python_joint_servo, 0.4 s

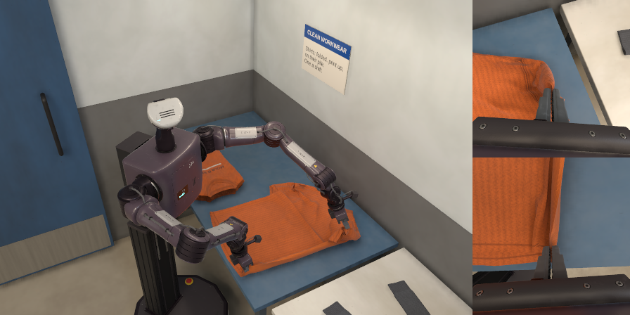R joints 91 15 -120 105 -50 -13 118, 392 16 844, 11 18 -98, 86 -52 0, 3. L joints 95 38 -122 59 -49 -2 -32, 699 387 923, 41 17 -90, 50 -86 6, 2. Torso joints 769. Base. Camera 942 -976 2237, -41 70 -58, 87 50 -1
right.servo_j([1.583, 0.261, -2.096, 1.840, -0.874, -0.225, 2.055])
right.gripper.move(0.003)
left.servo_j([1.661, 0.658, -2.128, 1.029, -0.854, -0.034, -0.566])
left.gripper.move(0.002)
torso.move(0.769)
base.move(0.000, 0.000, 0.000)

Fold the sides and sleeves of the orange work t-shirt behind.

right.servo_j([1.588, 0.253, -2.083, 1.863, -0.891, -0.234, 2.083])
right.gripper.move(0.006)
left.servo_j([1.730, 0.685, -2.185, 1.066, -0.909, 0.035, -0.793])
left.gripper.move(0.000)
torso.move(0.768)
